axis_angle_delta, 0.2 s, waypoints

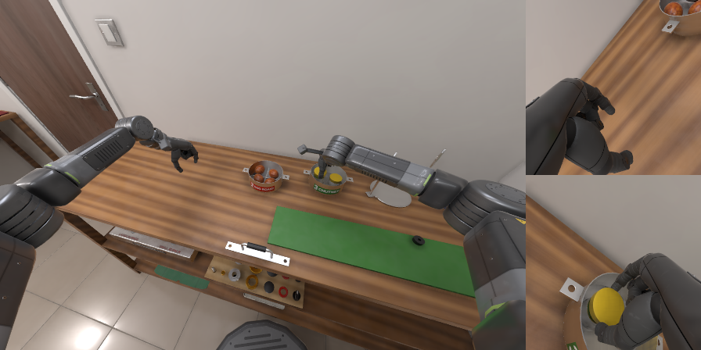R 622 -302 66, 9 -6 -99, 93 -34 11, 30, tips 15 16 124, 15 77 125, 6 45 65, -10 42 57, -22 41 52. L 671 227 98, 0 0 -100, -76 65 0, 35, tips 15 -12 124, 15 -81 125, 6 -43 74, -10 -40 66, -21 -39 60. Base. Head -6 39. Camera 111 -9 540, 73 -8 -68, -10 -99 1

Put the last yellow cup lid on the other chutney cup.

right position: -0.3 0.1 -1.1; rotation: -0.38 -0.92 0.00 5.2; gripper: 1.5; thumb: 0.0 0.7 -0.1; index: 0.1 -0.6 -0.1; middle: 0.0 -0.1 0.0; ring: 0.0 0.0 0.0; little: 0.1 -0.1 0.0
left position: 0.0 0.0 0.0; rotation: -0.96 -0.25 -0.10 0.1; gripper: 3.6; thumb: 0.0 0.0 0.0; index: 0.0 0.0 0.0; middle: 0.0 0.0 -0.1; ring: 0.0 0.0 0.0; little: 0.0 0.0 0.0
base: 0.0 0.0 0.0
head: -0.1 0.0
